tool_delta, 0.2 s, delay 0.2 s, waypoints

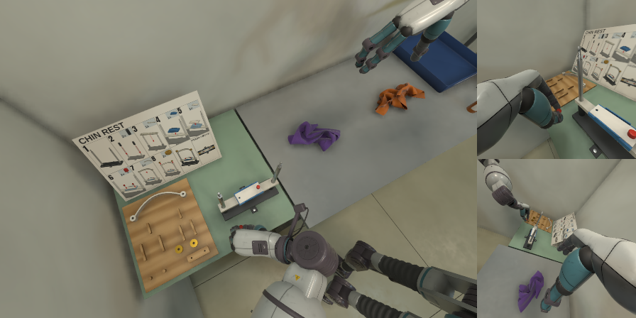R 376 402 447, 0 100 0, -98 0 -22, 119, tips 21 -14 152, 30 130 154, 6 130 155. L -4 706 72, -23 91 34, 97 17 20, 0, tips 21 -42 154, 24 -70 156, 9 -55 84. Base. Camera 837, -2 91 40, 100 2 0

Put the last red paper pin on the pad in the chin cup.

R500500500500500500500t500500500i500500500m500500500 L576517523494528471501t500495498i500506498m500500500 B500500500
